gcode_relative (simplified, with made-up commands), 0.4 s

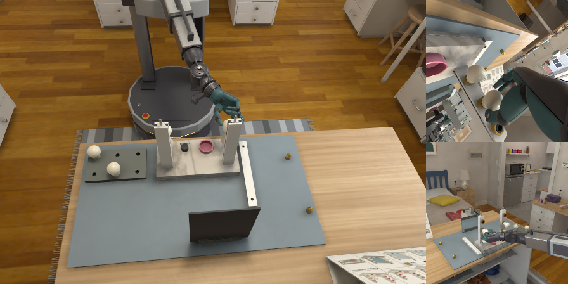R 798 269 163, 100 2 7, 1 92 -40, 51, tips 15 15 122, 24 80 123, 6 80 123, -9 31 79, -18 32 70. Base. Camera 1414 148 973, -56 6 -83, 4 100 5

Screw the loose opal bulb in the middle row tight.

G91 G1 X2.3 Y-0.6 Z0.7 A-5.1 B-0.5 C0.0 S51.0
